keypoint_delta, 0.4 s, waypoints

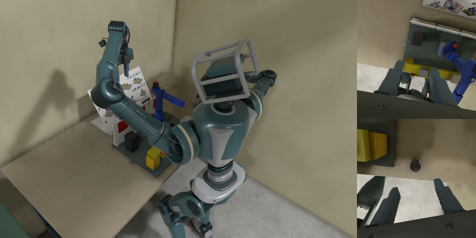R 275 856 1131, 0 100 0, 29 0 96, 57. L -209 542 893, 0 100 -1, 59 0 80, 44. Base. Camera 1029, 6 65 75, 100 -9 0

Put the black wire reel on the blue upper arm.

R499650497498500500501501499 L500500500 B500500500
